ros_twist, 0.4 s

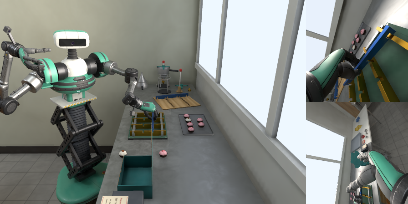R 426 -341 496, 68 73 -4, 66 -63 -40, 96, tips 15 -12 123, 21 106 124, 4 106 125, -13 107 122, -28 104 102. L 609 192 61, -14 45 -88, -75 -63 -20, 3, tips 14 -38 124, 24 -56 125, 6 -56 125, -10 -43 56, -22 -42 51. Base. Camera 1518 -777 660, -64 69 -35, 73 68 0

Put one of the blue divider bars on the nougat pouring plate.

right_twist: {linear: {x: 0.000, y: 0.000, z: 0.000}, angular: {x: 0.00, y: 0.00, z: 0.00}}
right_gripper: {position: 0.096}
right_thumb: {thumb_x: 0.000, thumb_y: 0.000, thumb_z: 0.000}
right_index: {index_x: 0.000, index_y: 0.000, index_z: 0.000}
right_middle: {middle_x: 0.000, middle_y: 0.000, middle_z: 0.000}
right_ring: {ring_x: 0.000, ring_y: 0.000, ring_z: 0.000}
right_little: {little_x: 0.000, little_y: 0.000, little_z: 0.000}
left_twist: {linear: {x: 0.001, y: -0.002, z: -0.015}, angular: {x: -0.02, y: 0.06, z: 0.02}}
left_gripper: {position: 0.000}
left_thumb: {thumb_x: 0.000, thumb_y: 0.000, thumb_z: 0.000}
left_index: {index_x: 0.000, index_y: 0.000, index_z: 0.000}
left_middle: {middle_x: 0.000, middle_y: 0.000, middle_z: 0.000}
left_ring: {ring_x: 0.000, ring_y: 0.000, ring_z: 0.000}
left_little: {little_x: 0.000, little_y: 0.000, little_z: 0.000}
cmd_vel: {linear: {x: 0.000, y: 0.000}, angular: {z: 0.000}}
